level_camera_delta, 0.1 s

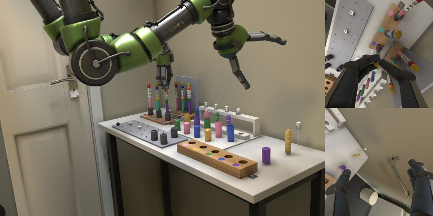R 266 116 927, 78 58 26, 61 -79 -5, 126, tips 0 -75 146, 12 74 147, -12 74 147. L -1 249 1438, -1 100 -1, 49 1 87, 1, tips 0 9 145, 12 -8 145, -12 -11 146. Base. Camera 416, -2 24 97, 100 7 0

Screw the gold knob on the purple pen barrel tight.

Ri500500500m500500500 L501500501501526499499t500493497i500503498m500507497 B500500500
